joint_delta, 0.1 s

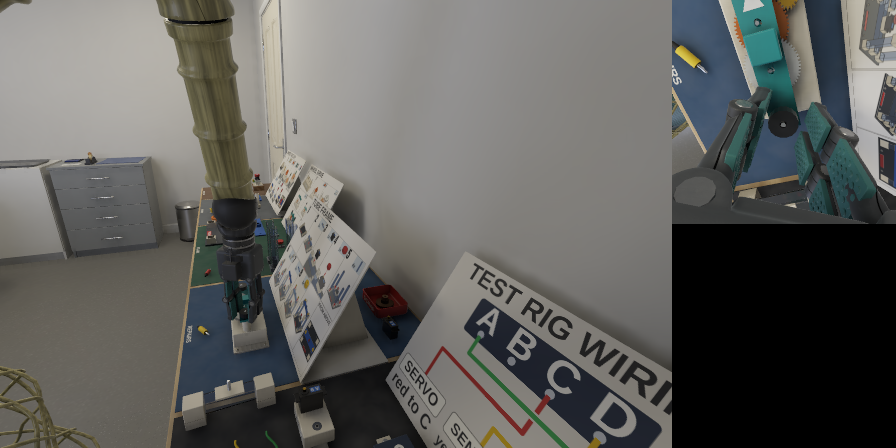R joints 133 18 10 124 -66 -23 18, 585 -232 96, -1 -1 -100, 65 -76 0, 34. Torso joints 709. Camera 357 -850 520, 58 74 -34, 79 -61 1

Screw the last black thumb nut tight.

R488551536499441448274500
